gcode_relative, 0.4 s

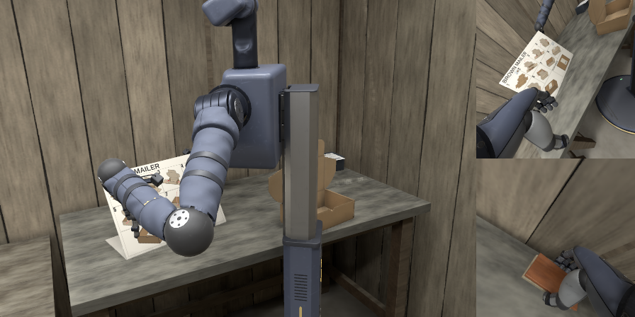R 402 -548 865, 1 -2 -100, 56 -83 2, 50, tips 15 12 124, 21 77 126, 4 77 125, -13 76 121, -28 90 109. L 316 230 1013, 0 0 -100, -19 98 0, 60, tips 15 -9 125, 21 -84 126, 4 -84 125, -12 -85 122, -27 -84 111. Base. Camera -215 1172 1522, 24 -93 -30, -97 -23 -4

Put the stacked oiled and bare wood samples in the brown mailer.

T1 G91 G1 X30.0 Y67.9 Z60.7 A0.3 B0.3 C16.1 S34.9
T2 G91 G1 X0.0 Y0.0 Z0.0 A0.0 B0.0 C0.0 S59.8
